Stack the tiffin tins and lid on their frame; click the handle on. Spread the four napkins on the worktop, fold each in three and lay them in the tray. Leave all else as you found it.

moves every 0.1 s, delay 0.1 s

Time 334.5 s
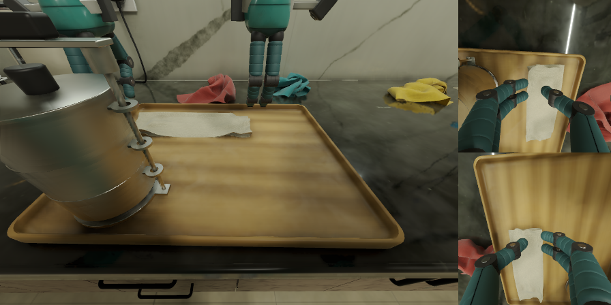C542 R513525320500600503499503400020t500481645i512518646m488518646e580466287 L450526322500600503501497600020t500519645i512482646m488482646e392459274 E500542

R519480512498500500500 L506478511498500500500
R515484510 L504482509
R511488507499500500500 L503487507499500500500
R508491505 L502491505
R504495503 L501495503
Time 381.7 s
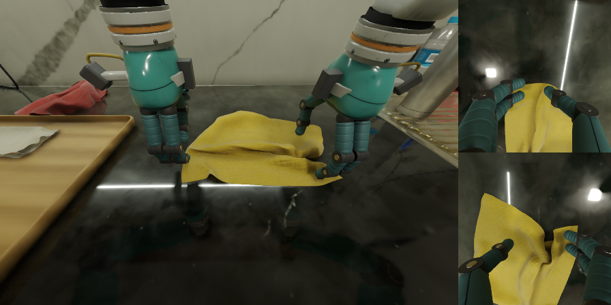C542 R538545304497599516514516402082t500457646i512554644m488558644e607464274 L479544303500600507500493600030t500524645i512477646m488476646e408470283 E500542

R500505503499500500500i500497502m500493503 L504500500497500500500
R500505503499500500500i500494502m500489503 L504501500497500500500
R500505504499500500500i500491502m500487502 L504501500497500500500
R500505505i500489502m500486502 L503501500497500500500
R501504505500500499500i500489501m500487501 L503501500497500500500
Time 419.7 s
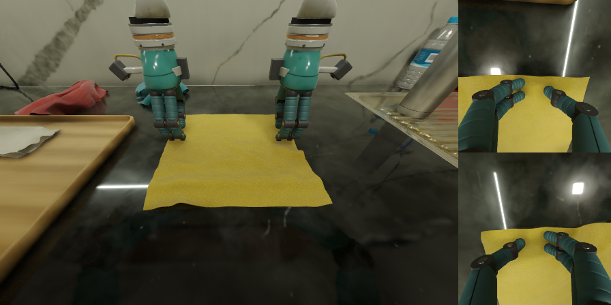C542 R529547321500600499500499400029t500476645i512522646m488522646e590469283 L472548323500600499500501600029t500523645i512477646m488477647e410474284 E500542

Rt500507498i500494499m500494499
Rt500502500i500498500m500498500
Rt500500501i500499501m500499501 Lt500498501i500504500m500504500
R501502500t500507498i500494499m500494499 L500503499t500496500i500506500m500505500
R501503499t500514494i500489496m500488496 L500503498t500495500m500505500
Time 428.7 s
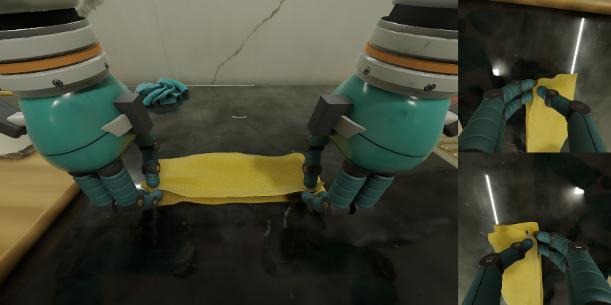C542 R530545281500600508500508400012t500485644i512514646m488514646e602468277 L472546283500600508500492600011t500515644i512488646m488488646e399473278 E500542

R500500497i500503500 L500500497
R500500497 L500500497
R500500497499500500500 L500500497499500500500
R500500497
L500500499
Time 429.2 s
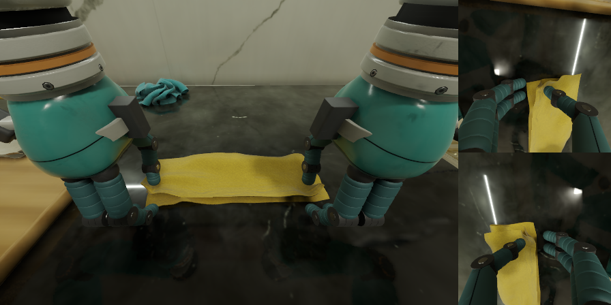C542 R530545279500600507500507400028t500477645i512522647m488522647e602468277 L472546281500600507499493600028t500523645i512478647m488478647e398474278 E500542

hold
hold
hold
R500498500 L500497500
R500494501499501500500 L500494501499500500500
R500491501497501500500 L500491501497501500500
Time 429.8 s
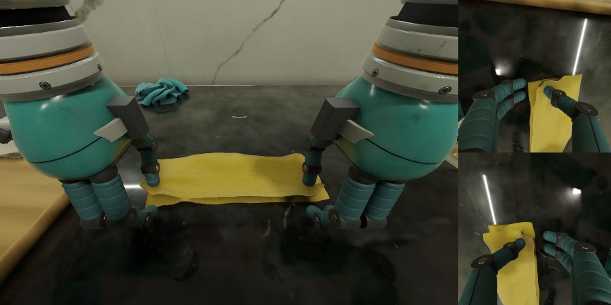C542 R530545279500600507500507400028t500477645i512522647m488522647e602468277 L472545281500600507499493600028t500523645i512478647m488478647e398473277 E500542

R500489501497500500500 L501489501497501500500
R500488501497500500500 L501488502497500500500
R500489501497500500500 L500489502497500500500
R500491502498500500500 L500491501498500500500
R500493501498500500500 L500493501498500500500
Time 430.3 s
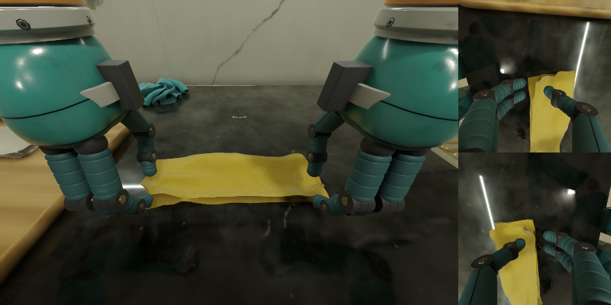C542 R530539279500600502500502400028t500477645i512522647m488522647e603464277 L472540281500600502500498600028t500523645i512478647m488478647e398470278 E500542

hold
hold
hold
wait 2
R500509500499500500500 L501509501499500500500
R499517501498500500500 L501517502497500501500
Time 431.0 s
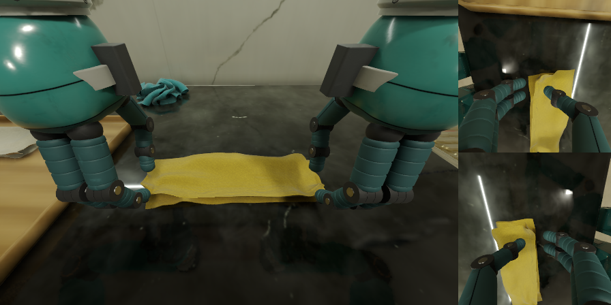C542 R530537279500600500500500400028t500477645i512522647m488522647e603463277 L472538282500600500500500600028t500523645i512478647m488478647e398469278 E500542

R499520501498500500500 L502520503497500501500
R499518501498500500500 L502518503497500500500
R499512500 L501511501
hold
hold
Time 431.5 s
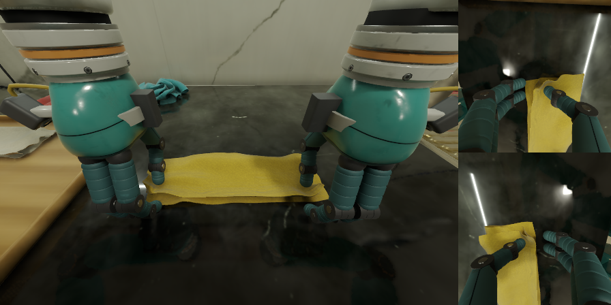C542 R529546280500600496500496400028t500477645i512522647m488522647e601469277 L473547282499600495500505600028t500523645i512478647m488478647e400474278 E500542

hold
L500501500
hold
L500501500
R500501500
L500501500
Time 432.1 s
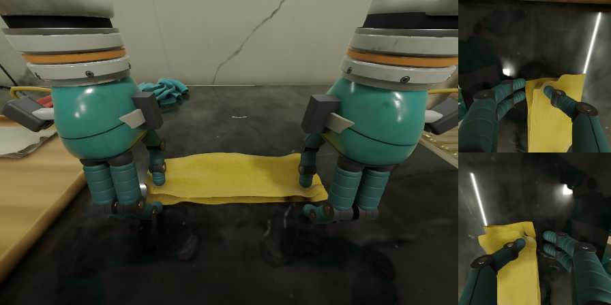C542 R529546280500600497500497400028t500477645i512522647m488522647e601469277 L473547282499600495500505600028t500523645i512478647m488478647e400475278 E500542

R500501499
L500501500
R500501500
Lt500500501
Rt500501500
hold
Rt500503501i500496500m500496500 Lt500496500i500504500m500504500
R500500501t500504500i500495500m500495500 L500501501t500495500i500505500m500505500
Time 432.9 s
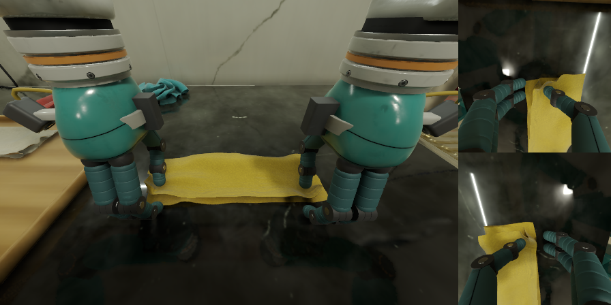C542 R529546280500600497500497400028t500477645i512522647m488522647e601469277 L473547283499600495500505600028t500523646i512478647m488478647e400475278 E500542

R500500502t500504500i500495500m500495500 L500501502t500495500i500505500m500505500
R500501503t500505500i500495500m500495500 L500500503t500495500i500505500m500505500
R500500503t500505500i500495500m500495500 L500500503t500495500i500505500m500505500
R500500502t500504500i500495500m500495500 L500501503t500495500i500505500m500505500
R500500503t500505500i500495500m500495500 L500501502t500495500i500505500m500505500
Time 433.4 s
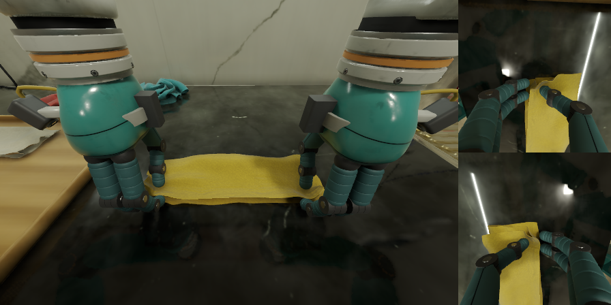C542 R529546281500600497500497400015t500483645i512515647m488515647e601469277 L473547284499600495500505600014t500516645i512485647m488484647e400475278 E500542

R500501503t500505500i500495500m500495500 L500500502t500495500i500505500m500505500
R500501503i500495500m500495500 L500501503t500495500i500505500m500505500
R500500503t500504500i500495500m500494500 L500501503t500495500i500506500m500506500
R500501502t500504500i500495500m500494500 L500501503t500495500i500506500m500506500
R500501503t500504501i500495500m500494500 L500501503t500495500i500506499m500507499
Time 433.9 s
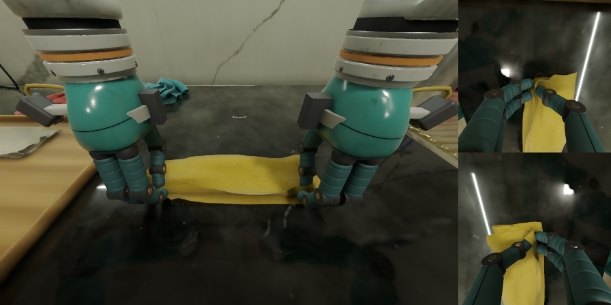C542 R529546282500600497500497400002t500489645i512508647m488509647e601469277 L473547285499600495500505600001t500509646i512490647m488490647e400475279 E500542

R500501503t500505500i500494499m500493499 L500501503t500495500i500507499m500507499
Rt500501500i500493499m500493499 Lt500494499i500507499m500508499
R501501501t500506497i500493497m500493497 L499501502t500491495i500508496m500509496
R501501501t500515493i500487494m500487494 Lt500482491i500515493m500516493
Rt500523488i500482491m500482490 Lt500476486i500520489m500521489
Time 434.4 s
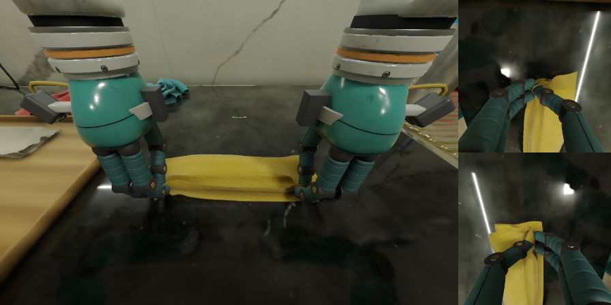C542 R529546283500600497500497400000t500490647i512506648m488506648e601469277 L473547286499600495500505600000t500507647i512494648m488493649e401475279 E500542

Rt500524487i500481490m500481490 Li500520490m500520490
hold
hold
hold
R500497502 L499497502
R500493504 L499493503501500500500
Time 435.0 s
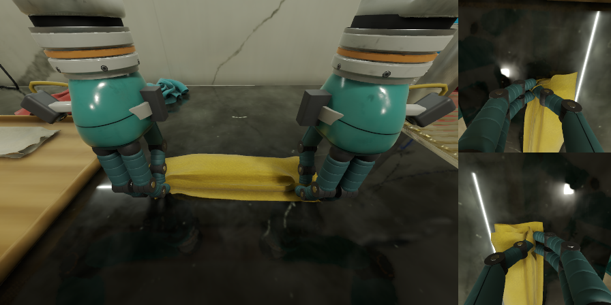C542 R529546283500600497500497400000t500491646i512505647m488504647e601469277 L473547286500600495500505600000t500506646i512495647m488494648e401475279 E500542

R500488506501500500500 L499488505502500500500
R500484507502500500500 L500485506502500500500
R500483507 L500483506502500500500
R501484507501499499500 L499484506502500500500
R500487506 L499487505502500500500
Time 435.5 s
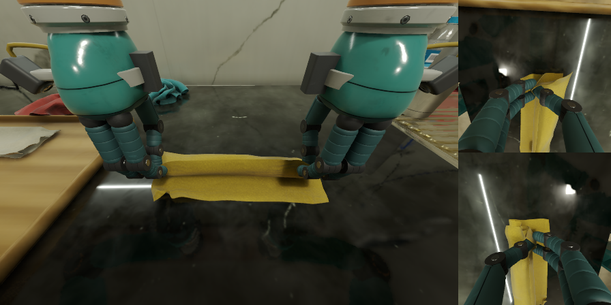C542 R529538287500600499500499400000t500492646i512505647m488503647e601465277 L473539289500600498500502600000t500506646i512495647m488494648e400470279 E500542

R500491504501500500500 L500491504
R500495502 L500496502
hold
hold
hold
R500497503 L499497503
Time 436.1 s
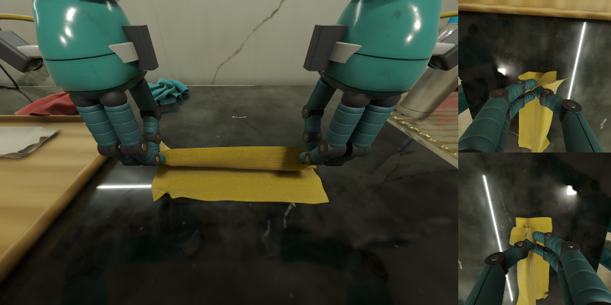C542 R529535288500600500500500400000t500492646i512505647m488503647e601462277 L473536291500600500500500600000t500506646i512495647m488494648e400468279 E500542

R499494506 L499493506
R499490510 L498490509
R498487512 L498487512
R497483516 L498482515501500500500
R497480517 L497479516
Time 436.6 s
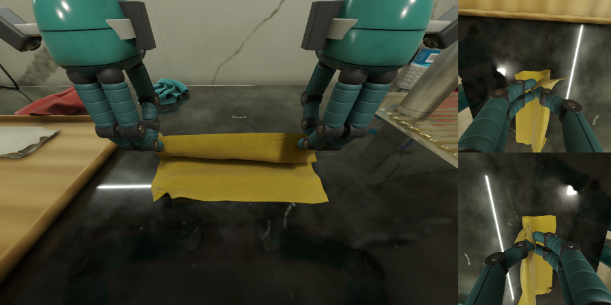C542 R528530292500600500500500400000t500492646i512505647m488503647e600460278 L472532294500600500500500600000t500506646i512495647m488494648e400465279 E500542

R498478517 L497477516
R498476515 L498476515
R499475512500501500500 L499475512
R500473511 L499474510
R500473510 L500473510
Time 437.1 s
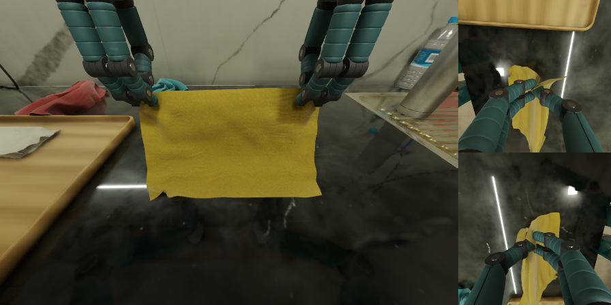C542 R527518301500600500500500400000t500492646i512505647m488503647e598454279 L471519303500600500500500600000t500506646i512495647m488494648e400459279 E500542

R500473510e497484499 L500473510
R500473510 L500473509
R500474509 L500474509
R500477508 L500477508
R500481507 L500481506
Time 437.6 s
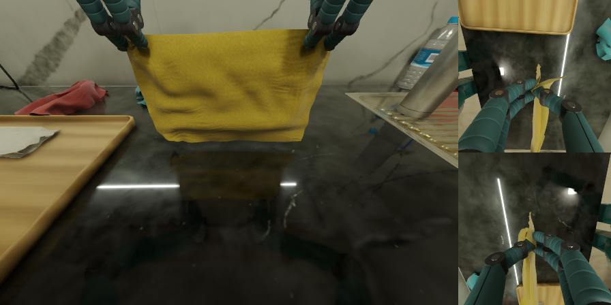C542 R527503306500600500500500400000t500492646i512505647m488503647e596446278 L471503308500600500500500600000t500506646i512495647m488494648e402451279 E500542

R500486505 L499486505
R500490503 L500490504
R500494502 L500495502
hold
hold
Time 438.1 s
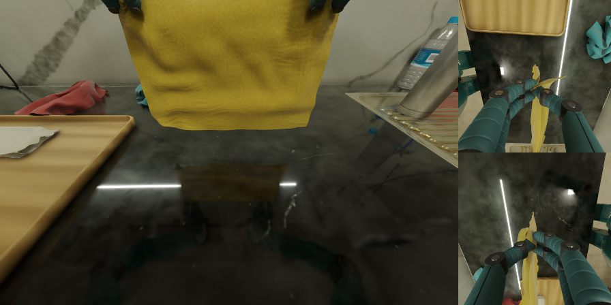C542 R527496309500600500500500400000t500492646i512505647m488503647e595443278 L471496311500600500500500600000t500506646i512495647m488494648e404448280 E500542

hold
hold
R501501500
R501501501 L500501501
hold
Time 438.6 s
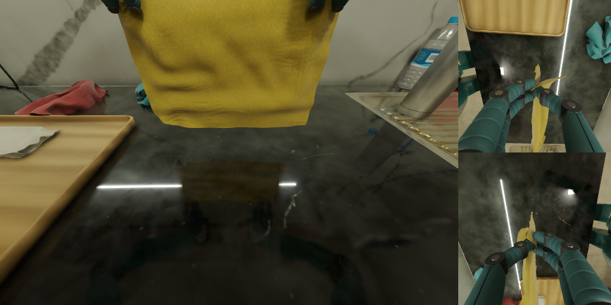C542 R527496309500600500500500400000t500492646i512505647m488503647e595443278 L471496311500600500500500600000t500506646i512495647m488494648e404448280 E500542

hold
hold
hold
hold
hold
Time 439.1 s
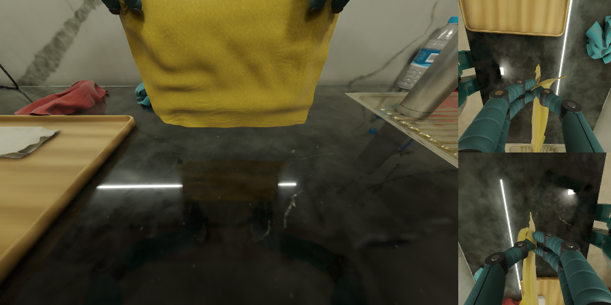C542 R527496309500600500500500400000t500492646i512505647m488503647e595443278 L471497311500600500500500600000t500506646i512495647m488494648e404448280 E500542

hold
hold
hold
hold
hold
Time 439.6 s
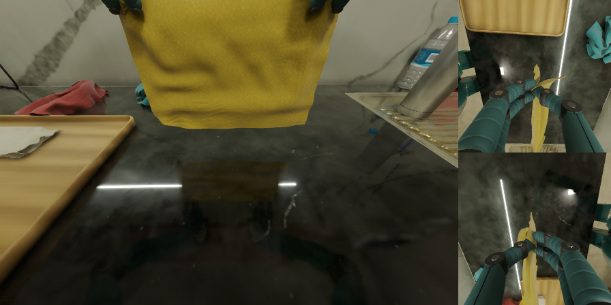C542 R527496309500600500500500400000t500492646i512505647m488503647e595443278 L471497311500600500500500600000t500506646i512495647m488494648e404448280 E500542

hold
hold
B499501499
B497505497
B494510494
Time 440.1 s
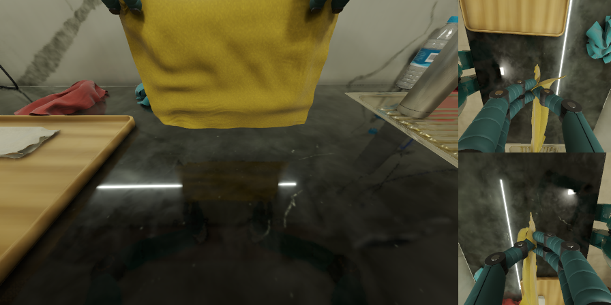C542 R527496309500600500500500400000t500492646i512505647m488503647e595443278 L471497311500600500500500600000t500506646i512495647m488494648e404448280 E500542

B491516491
B487521488
B484526485
B483530482
B481532480
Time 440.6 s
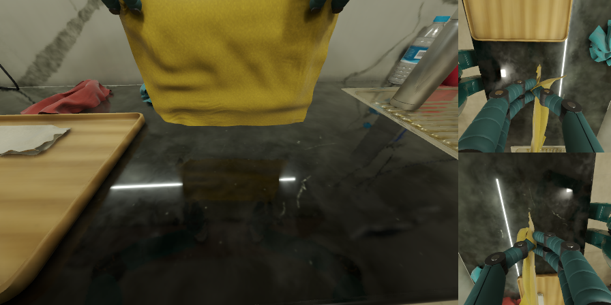C542 R527496310500600500501500400000t500492646i512505647m488503647e594443280 L471496311500600500499500600000t500506646i512495647m488494648e403448279 E500542

B480534480
B479535480
B479535479
B480535479
B481533480
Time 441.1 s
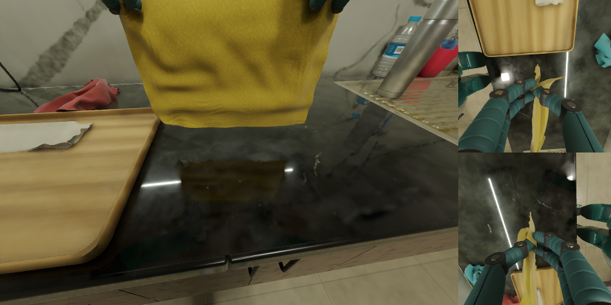C542 R523497304500600500501500400000t500492646i512505647m488503647e592445276 L467498305500600500499500600000t500506646i512495647m488494648e401450274 E500542

B483530482
B485526485
B487522487
B490517490
B493512493
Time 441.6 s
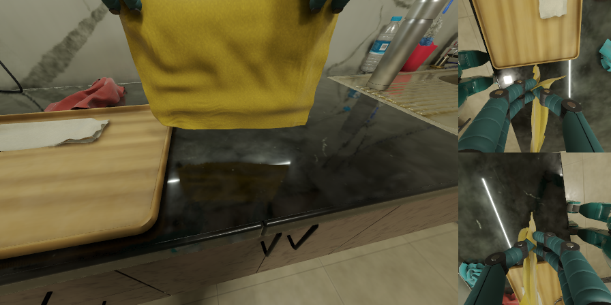C542 R528493311500600500501500400000t500492646i512505647m488503647e597441282 L472494311500600500499500600000t500506646i512495647m488494648e406446280 E500542

B496506496
hold
hold
hold
L499500500
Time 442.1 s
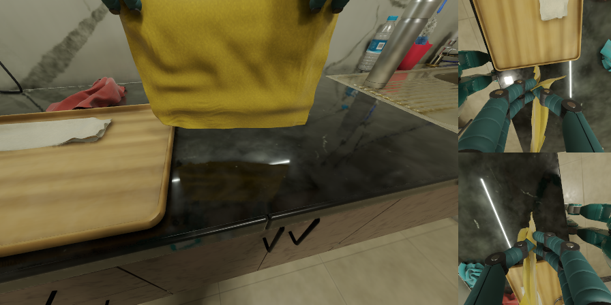C542 R527496308500600500501500400000t500492646i512505647m488503647e594443278 L471497309500600500499500600000t500506646i512495647m488494648e403448276 E500542

hold
hold
hold
hold
hold
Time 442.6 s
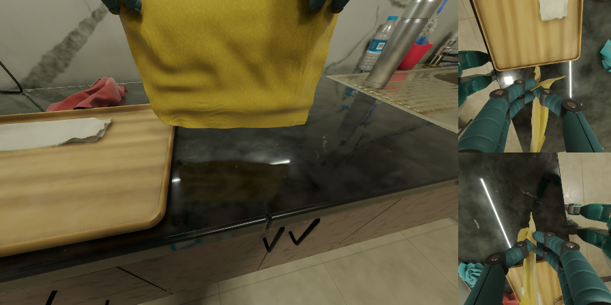C542 R526496308500600500501500400000t500492646i512505647m488503647e594443278 L471497309500600500499500600000t500506646i512495647m488494648e404448276 E500542

hold
hold
hold
R500500500
hold
hold
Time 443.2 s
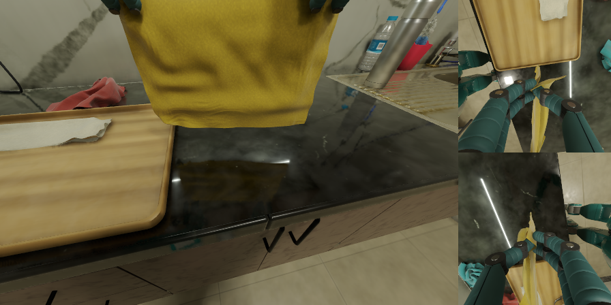C542 R526496308500600500501500400000t500492646i512505647m488503647e594443278 L471497309500600500499500600000t500506646i512495647m488494648e404448276 E500542

hold
hold
R498498499500501500500 L498498501500501500500
R495497497501503500500 L496497503501503500500
R491497496501505500500 L493497505501505500500
R488499495500506500500 L491499506500506500500
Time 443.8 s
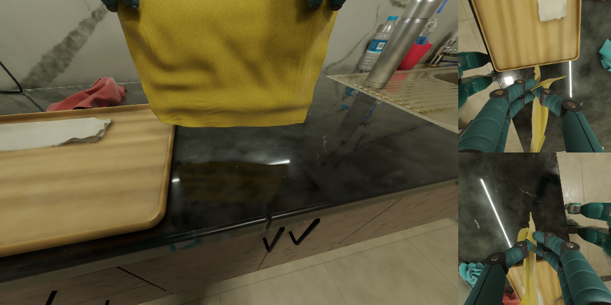C542 R525495307500600501499501400000t500492646i512505647m488503647e594443278 L470496309500600501501499600000t500506646i512495647m488494648e403448276 E500542

R485500495500508500500 L488501509500508500500
R483501494500510500500 L486501511500509500500
R482500493500510501500 L486500511500510501500
R482500493500510501500 L487500511500510501500
R483500493500510500500 L487500511500510500500
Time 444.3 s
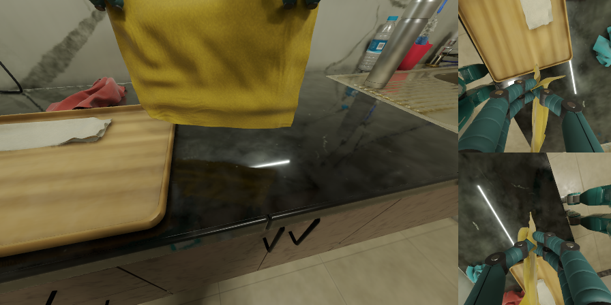C542 R517495304500600501483501401000t500492646i512505647m488502647e588442280 L463496314500600501516499599000t500506646i512495647m488494648e400449275 E500542

R482501493500510500500 L486500511501510500500
R481501493500509500500 L486501510501510500500
R480501492500510500500e484495503 L487501509500510500500
R480501492500510501500e483494503 L489501509500510501500
R479501492500510501500 L489501508500509501500
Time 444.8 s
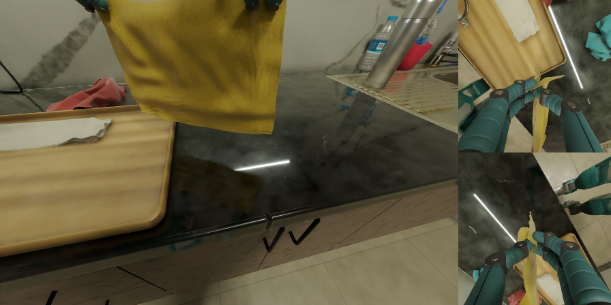C542 R507495300500600501465501406000t500492646i512505647m488502647e579440283 L456496320500600501535499594000t500505646i512495647m488494648e398450273 E500542

R480502492500510500500 L489502508500509500500
R479501492500510500500 L488501508501510500500
R479501492500510501500 L488501508501510500500
R479502492500509501500 L489501508500510500500
R480502492500509500500 L489501508500510500500
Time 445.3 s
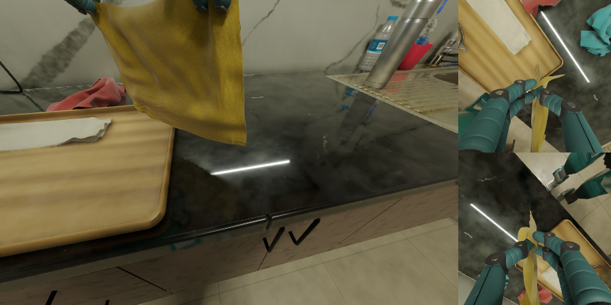C542 R495496295500600501447500415000t500492646i512505647m488502647e569439284 L449497324500600501552499585000t500505646i512495647m488494648e396451272 E500542

R480501492500510500500 L489501508500510500500
R479501491500510500500 L490501507500510500500
R478502491500510500500 L492502505500510501500
R478502491500510501500e479495498 L492502503500510501500
R479502491500510501500 L493502503501510500500
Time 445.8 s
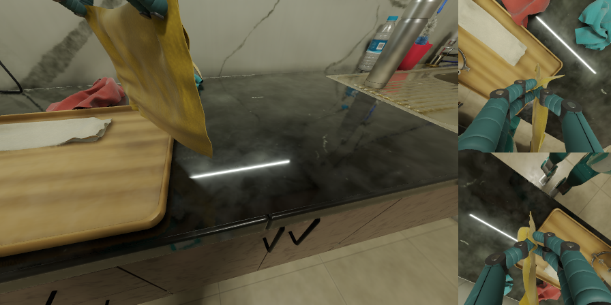C542 R484497291500600500432500426000t500492646i512505647m488502647e558438285 L443498328500600500568500574000t500505646i512495647m488494648e395452272 E500542

R479502491500510500500 L493502503501510500500
R478503491500510500500 L493503503500509500500
R478502491501510501500 L492502503500509500500
R478502491500509501500 L492502503500510500500
R478502491500510500500 L493502502500510500500
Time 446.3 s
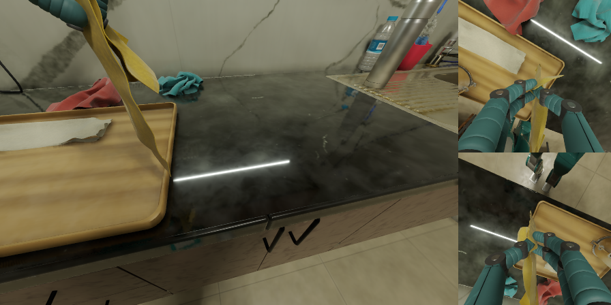C542 R472498285500600501419500441000t500492646i512505647m488502647e546437283 L439499329500600501580500560000t500505646i512496647m488494648e394453271 E500542

R479503491500510500500 L494502502500510500500
R479503492500510500500 L494503502500510500500
R479503494500510501500 L496504502500510501500
R480503494500509501500e480498493 L497503502500510501500
R480503494500509500500 L497503501500510500500
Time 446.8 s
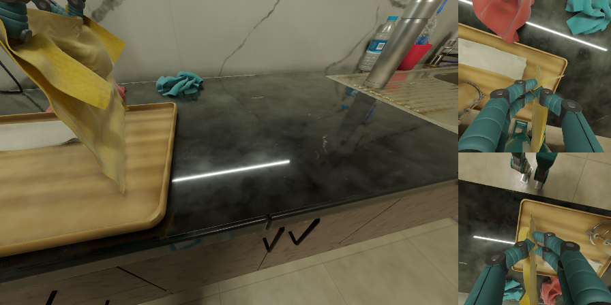C542 R460500281500600500410500457000t500492646i512505647m488502646e534438280 L436501330500600500590500543000t500505646i512496647m488494648e393454270 E500542

R480504494500510500500 L497504500500510500500
R481504494501510501500 L497505500501509500500
R485504495501509501500 L500505502501509500500
R491506497500507500500 L504505502500508500500
R503509500500505500500 L513507503
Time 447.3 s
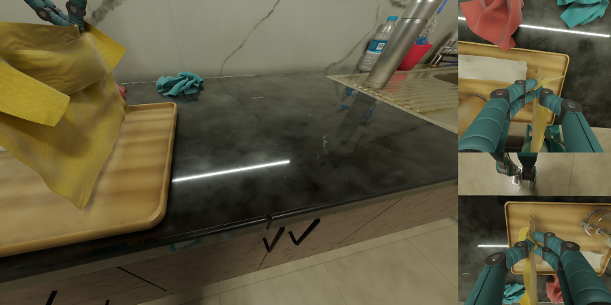C542 R450502278500600501404500473000t500492646i512505647m488502646e524438276 L434503331500600501596500527000t500505646i512496647m488494648e392455270 E500542

R516510503 L520510505500502500500
R524511505 L524511506
R525513506 L525512505
R524515505e521503509 L524515505
R522517504e519503508 L522518505
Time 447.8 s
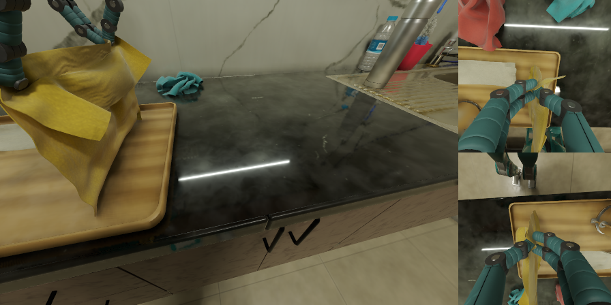C542 R457508279500600501402500479000t500492646i512505647m488502646e532440280 L445508333500600501598500521000t500505646i512496647m488494648e398458275 E500542

R521519504e518506507 L521519504
R520520505 L520519505
R520519505 L520518505
R520519504 L520521504
R518517503 L517518504
